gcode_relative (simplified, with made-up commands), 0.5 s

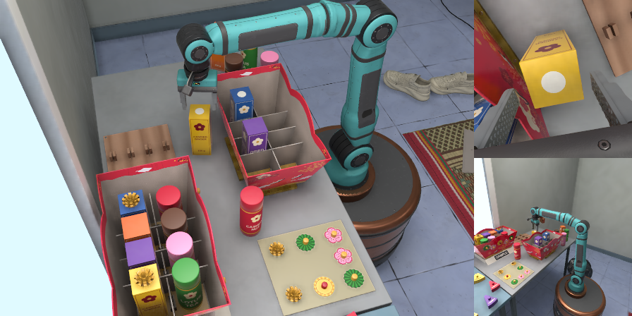R 641 -167 188, 0 0 -100, 80 -60 0, 78. Base. Camera 1160 734 1188, -38 -51 -77, -81 59 1

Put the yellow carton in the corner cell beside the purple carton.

G91 G1 X0.3 Y0.1 Z-41.4 A0.0 B0.0 C0.0 S67.8
